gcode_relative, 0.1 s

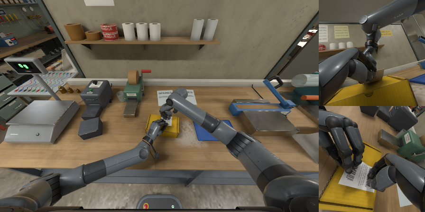R 590 -54 943, -9 -21 -97, 38 90 -23, 3, tips 17 35 123, 24 55 123, 6 55 123, -14 58 121. L 515 -38 965, 62 -65 -44, -55 4 -83, 0, tips 16 -42 123, 24 -54 125, 6 -54 125, -13 -48 120. Base. Head 0 46. Camera 129 1 1536, 70 0 -72, 0 -100 0

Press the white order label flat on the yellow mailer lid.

T1 G91 G1 X-0.2 Y-0.2 Z-0.5 A0.0 B0.0 C0.0 S6.3
T1 M100 (index) -0.2 1.0 1.1
T1 M100 (middle) 0.0 1.5 0.2
